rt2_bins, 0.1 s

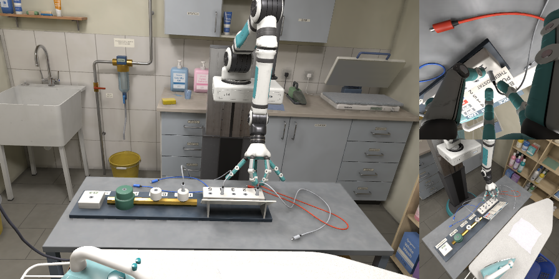R 512 62 87, 52 0 -85, 85 0 52, 33, tips 0 -24 146, 113 -37 129, 14 20 147, -15 20 147, -111 -36 131. Base. Camera 1527 -186 706, -91 5 -40, 3 100 6

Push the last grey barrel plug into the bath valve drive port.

0 126 128 133 128 128 128 202 128 128 128 128 128 128 128 128 128 128 128 128 128 128 128 128 128 128
